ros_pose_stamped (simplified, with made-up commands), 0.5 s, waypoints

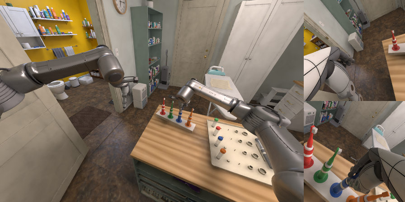R 736 -287 159, 4 -3 -100, 85 -53 4, 3, tips 17 40 133, 26 58 135, 7 60 134, -11 47 60. L 639 93 338, 0 0 -100, -100 0 0, 104, tips 9 10 133, 25 -112 135, 6 -113 135, -11 -113 131. Base. Camera 145 -8 662, 82 -7 -57, -8 -100 0
right_pose: {position: {x: 0.7359, y: -0.2873, z: 0.1591}, orientation: {x: 0.873, y: 0.486, z: 0.010, w: 0.020}}
right_gripper: {position: 0.0026}
right_thumb: {thumb_x: 0.0169, thumb_y: 0.0401, thumb_z: 0.1333}
right_index: {index_x: 0.0259, index_y: 0.0580, index_z: 0.1352}
right_middle: {middle_x: 0.0069, middle_y: 0.0599, middle_z: 0.1344}
right_ring: {ring_x: -0.0110, ring_y: 0.0470, ring_z: 0.0603}
left_pose: {position: {x: 0.6387, y: 0.0929, z: 0.3375}, orientation: {x: 0.707, y: -0.707, z: -0.001, w: 0.000}}
left_gripper: {position: 0.1037}
left_thumb: {thumb_x: 0.0088, thumb_y: 0.0099, thumb_z: 0.1331}
left_index: {index_x: 0.0249, index_y: -0.1125, index_z: 0.1348}
left_middle: {middle_x: 0.0065, middle_y: -0.1126, middle_z: 0.1353}
left_ring: {ring_x: -0.0114, ring_y: -0.1132, ring_z: 0.1313}
base: {forward: 0.0000, left: 0.0000, turn_left: 0.000}

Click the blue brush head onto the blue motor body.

right_pose: {position: {x: 0.7355, y: -0.2870, z: 0.1534}, orientation: {x: 0.873, y: 0.486, z: 0.010, w: 0.020}}
right_gripper: {position: 0.0054}
right_thumb: {thumb_x: 0.0165, thumb_y: 0.0381, thumb_z: 0.1327}
right_index: {index_x: 0.0259, index_y: 0.0590, index_z: 0.1352}
right_middle: {middle_x: 0.0069, middle_y: 0.0609, middle_z: 0.1344}
right_ring: {ring_x: -0.0110, ring_y: 0.0471, ring_z: 0.0604}
left_pose: {position: {x: 0.6385, y: 0.0928, z: 0.3374}, orientation: {x: 0.707, y: -0.707, z: -0.002, w: 0.000}}
base: {forward: 0.0001, left: -0.0002, turn_left: 0.000}
